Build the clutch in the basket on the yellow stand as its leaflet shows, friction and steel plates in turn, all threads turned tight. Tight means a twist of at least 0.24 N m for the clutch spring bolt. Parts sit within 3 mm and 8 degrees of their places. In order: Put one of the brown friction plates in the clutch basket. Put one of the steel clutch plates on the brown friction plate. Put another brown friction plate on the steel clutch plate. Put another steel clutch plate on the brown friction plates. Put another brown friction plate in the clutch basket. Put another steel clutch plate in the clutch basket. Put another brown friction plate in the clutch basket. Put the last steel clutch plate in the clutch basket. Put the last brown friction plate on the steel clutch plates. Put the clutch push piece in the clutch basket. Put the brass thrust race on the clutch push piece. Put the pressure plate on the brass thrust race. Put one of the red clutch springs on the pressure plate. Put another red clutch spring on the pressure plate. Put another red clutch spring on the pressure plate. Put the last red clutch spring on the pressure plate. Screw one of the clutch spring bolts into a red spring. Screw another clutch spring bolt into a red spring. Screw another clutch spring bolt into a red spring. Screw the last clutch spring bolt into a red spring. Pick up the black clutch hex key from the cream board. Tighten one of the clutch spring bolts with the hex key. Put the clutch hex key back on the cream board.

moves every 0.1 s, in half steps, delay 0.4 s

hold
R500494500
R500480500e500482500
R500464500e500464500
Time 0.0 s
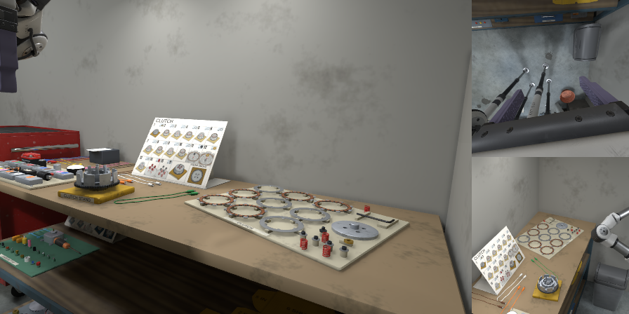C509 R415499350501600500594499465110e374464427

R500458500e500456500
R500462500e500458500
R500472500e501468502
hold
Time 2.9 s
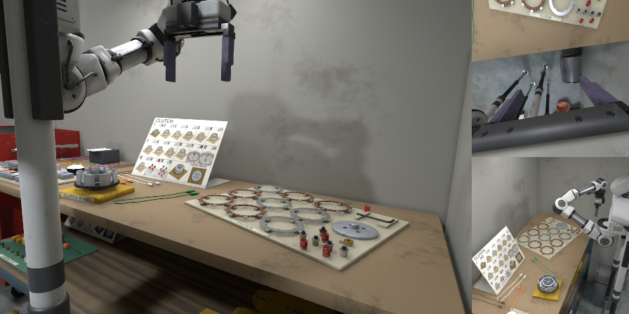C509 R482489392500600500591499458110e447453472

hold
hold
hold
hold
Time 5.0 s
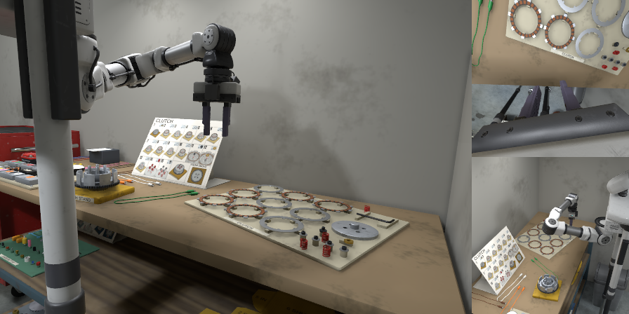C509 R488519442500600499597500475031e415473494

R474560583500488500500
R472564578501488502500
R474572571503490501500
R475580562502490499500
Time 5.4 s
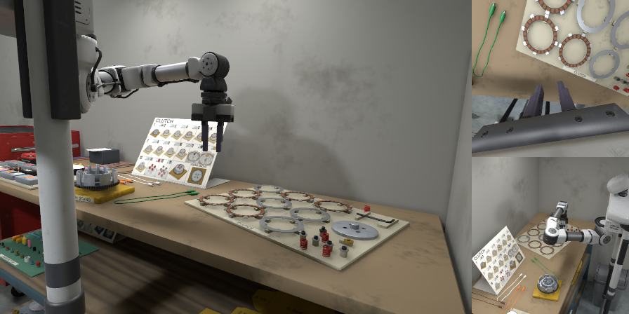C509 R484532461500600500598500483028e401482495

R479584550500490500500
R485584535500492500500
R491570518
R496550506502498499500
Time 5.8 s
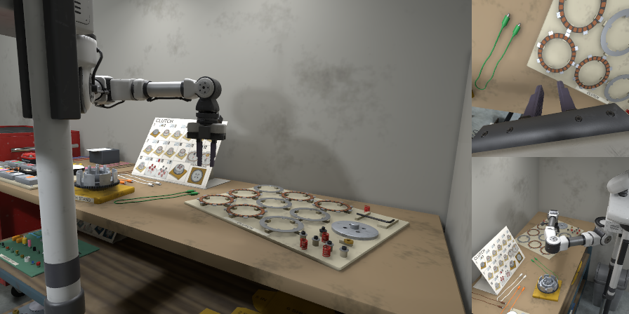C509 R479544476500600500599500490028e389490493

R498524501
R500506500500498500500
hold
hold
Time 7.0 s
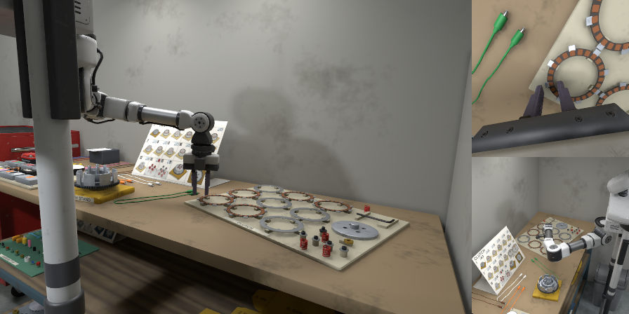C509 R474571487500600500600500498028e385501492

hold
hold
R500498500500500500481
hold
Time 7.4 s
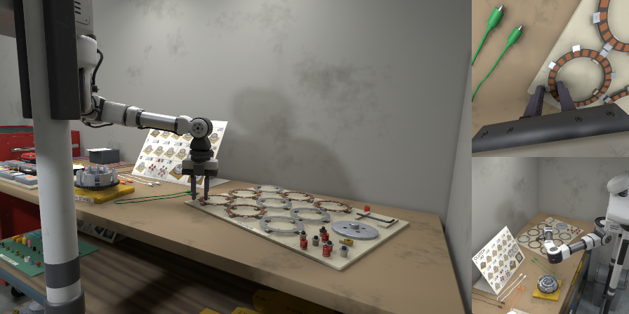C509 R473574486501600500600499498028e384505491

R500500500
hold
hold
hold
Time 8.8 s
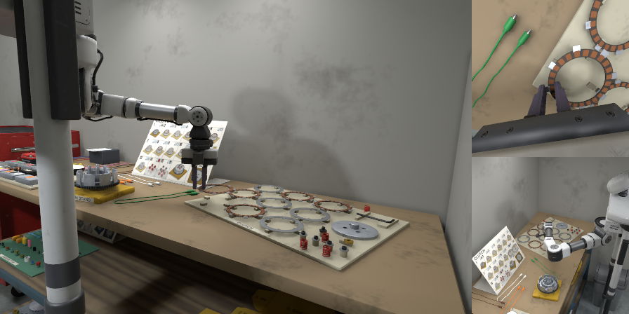C509 R473565487501600500600499499018e383500491

R399474527500488500500
R394488525501488502500
R393496521499488503500
R393500517498488501500
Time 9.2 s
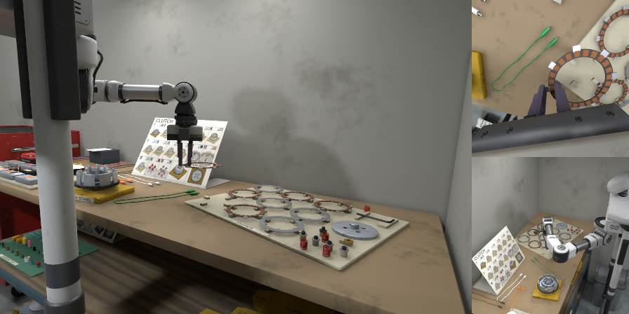C509 R457546492501600500600499509018e369491486

R393502515500488500500
R391500511500488500500
R390500507501488502500e438510416
R391500505501488502500
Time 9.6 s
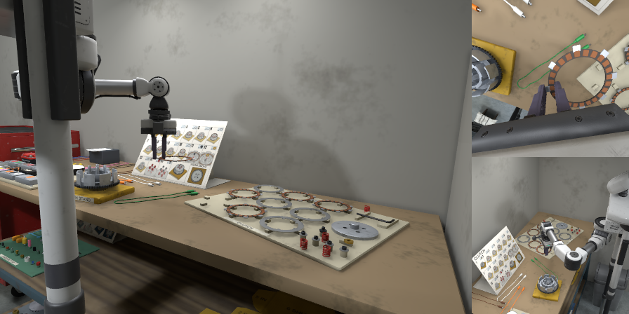C509 R434543497500600500598500518018e350490472

R392500500500488500500
R390500496500488500500
R389500493498488501500
R392500489499490503500
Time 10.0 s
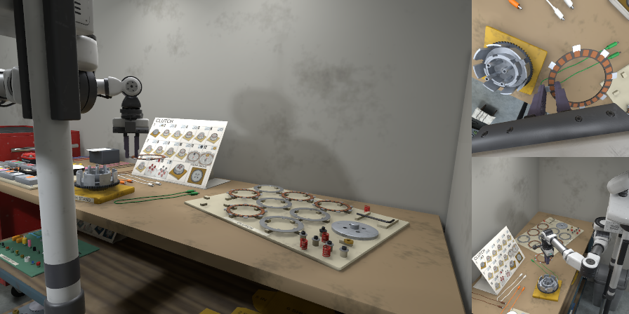C509 R410544498500600500596500527018e335491454

R402506488501490502500
R417512487500490500500
R451520492500494500500
R482524496
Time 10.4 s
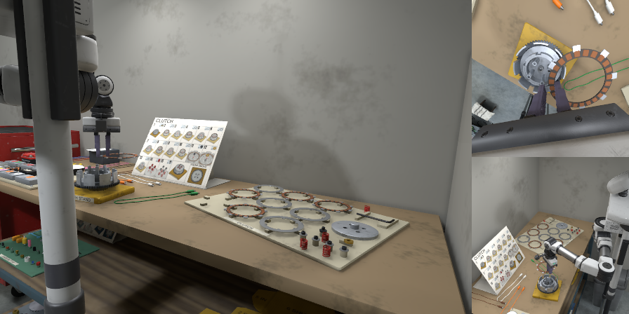C509 R389544497501600500594499535018e325492434

R497516499
R500504500
hold
hold
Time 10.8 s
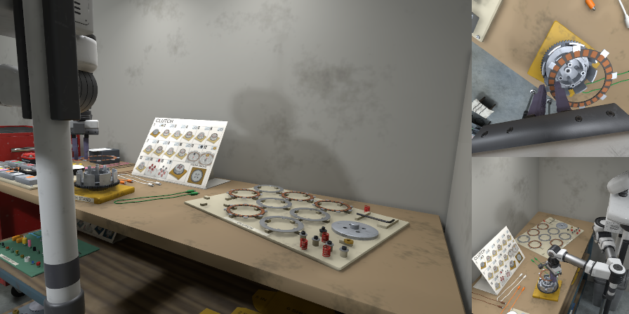C509 R372547495500600500591500541018e322494420

hold
R492502501500498500500
R486504503
R490504501502498499500
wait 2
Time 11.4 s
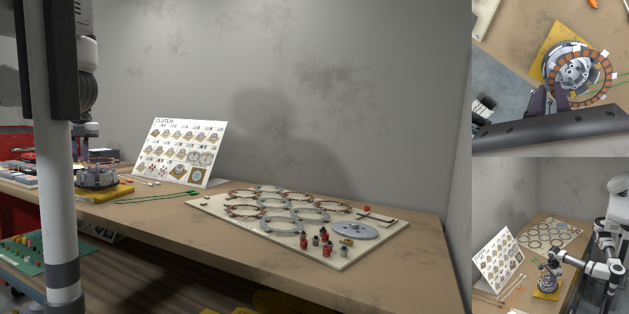C509 R371548495500600500591500541018e322495420

hold
hold
hold
hold
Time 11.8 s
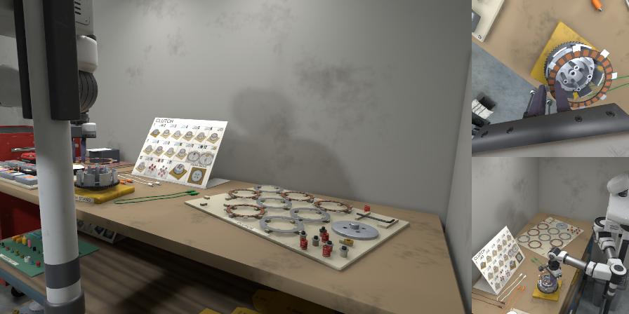C509 R369549495500600501591500542018e321495418

R501512502
R501526502e500518500
R500528500e503522503
R500522500
R500518500500500500500
R502516499498500501510
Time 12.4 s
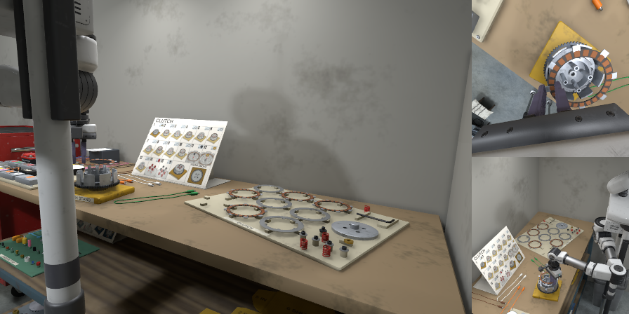C509 R369551495500600501591500542018e322496419

R500510500500500500509
hold
hold
hold
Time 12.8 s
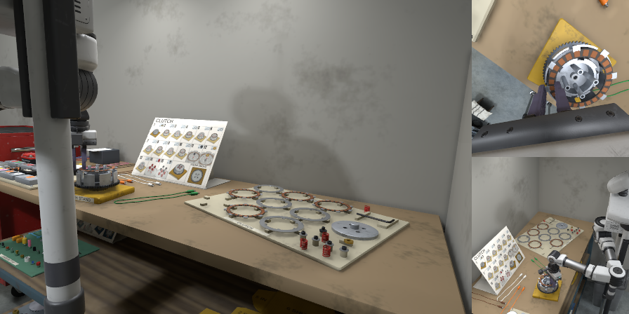C509 R370555495500600500591500542018e322499419

hold
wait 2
R500488500
R500476500
R500462500
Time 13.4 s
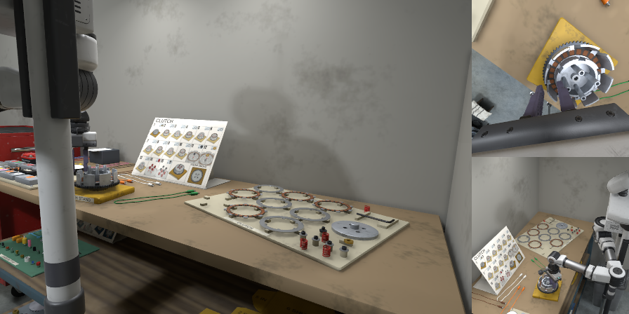C509 R369556495500600501591500542027e322500419

R506454500
R540460505498506501500
R579474508498512501496
R601488509500514500500
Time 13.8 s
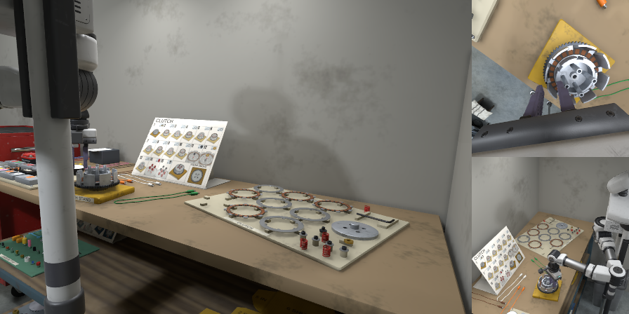C509 R369554495500600501591500542027e322498419

R605496508500512500500
R605498503500512500500
R606500501499514498500
R608500500499514498500
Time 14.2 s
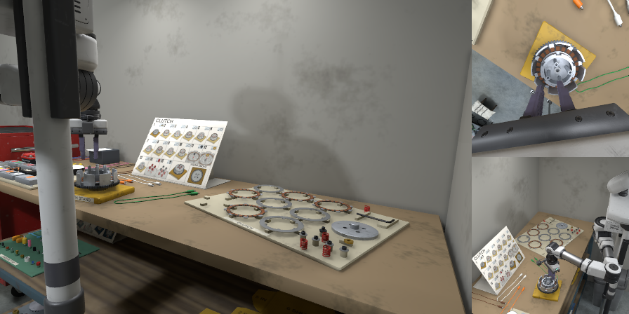C509 R381545496500600500593500536027e323494426

R607500498500514500500e551504590
R606500494502514499500
R606500494502514499500
R605500492500514500500
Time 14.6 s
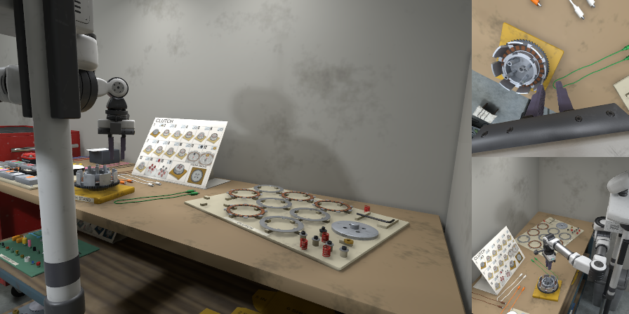C509 R404545497500600500596500527023e329492444

R605502492500512500500
R605500490499512498500
R607500490499514498500
R606500488500514500500
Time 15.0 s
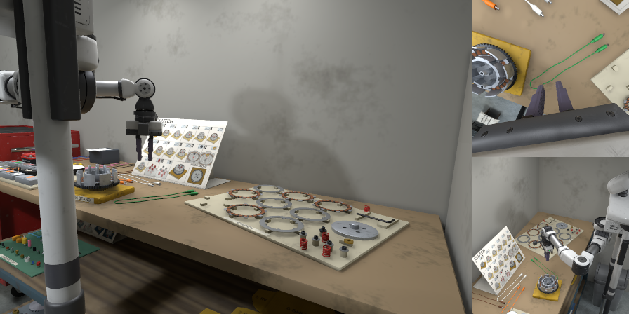C509 R425545497500600500598500518023e341492463

R606500488502514499500
R606500488501514497500
R605500486499514498500
R605500486500512500500
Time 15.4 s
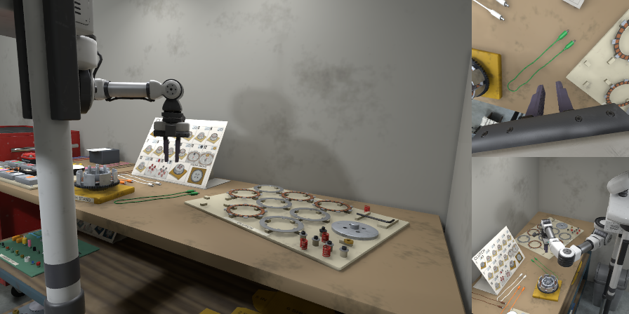C509 R448545495500600500600500508023e359491480

R606500488500512500500
R606500488502514499500
R604502489502514499500e602506513
R604506489502514499500
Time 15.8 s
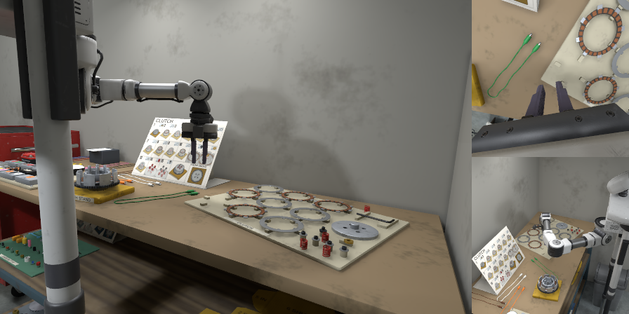C509 R474545492500600500600500497023e381490491

R605514490499514498500
R599530492499514498500
R588550492500514500500
R570570494502512499500
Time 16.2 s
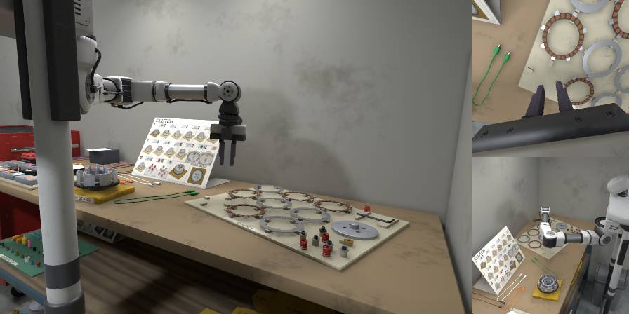C509 R497545489499600500599501487023e405489496

R548580498501512497500
R525568500
R508548499500504500500
R500526500
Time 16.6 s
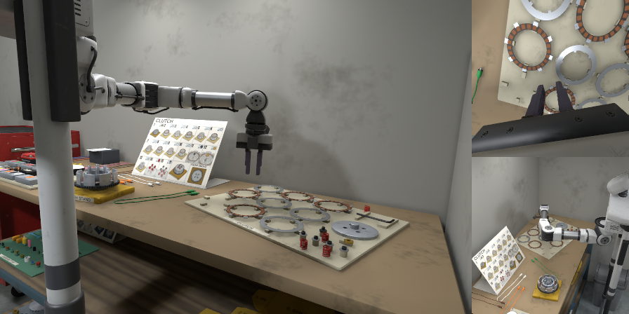C509 R518553488499600500597501476023e427493495

hold
hold
hold
hold
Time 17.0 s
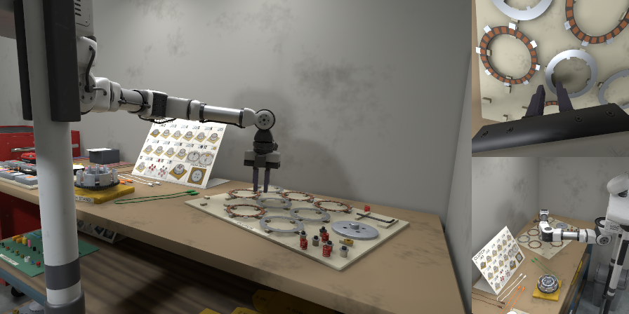C509 R523566487499600500596501472023e434500493

R497514499501500497500
R496528499
R494530500499500498500
R496526501
R498520501499500498500
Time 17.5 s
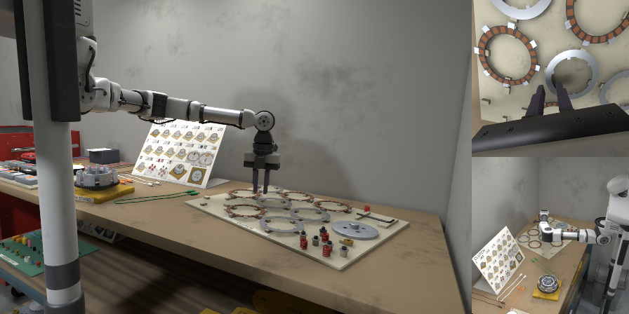C509 R523567487499600500596500472023e434500493

R500516500
hold
hold
R500500500500500500484
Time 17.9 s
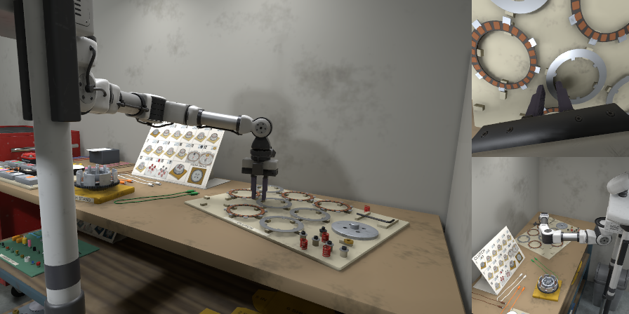C509 R522573487501600500596499472023e432503493

hold
hold
hold
hold
hold
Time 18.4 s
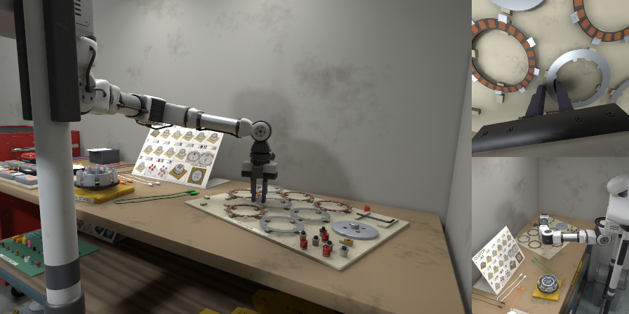C509 R522575488502600500596498472023e432504493

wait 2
R500480500
R498454501500498500500
R487426500500496500500
R473408501500494500500e469458509
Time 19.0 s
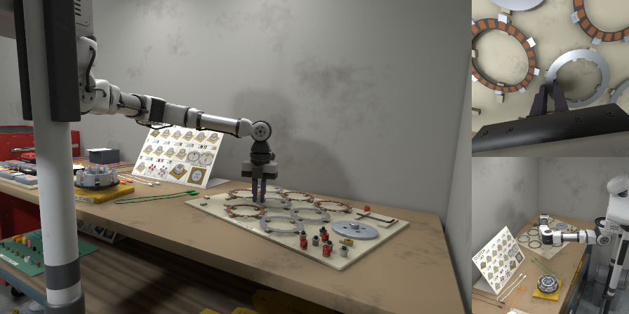C509 R522575488502600500596498472013e432504493

R449410505500492500500e449460512
R428422506498490501500e430466512
R412442508498490501500
R403458509501492502500
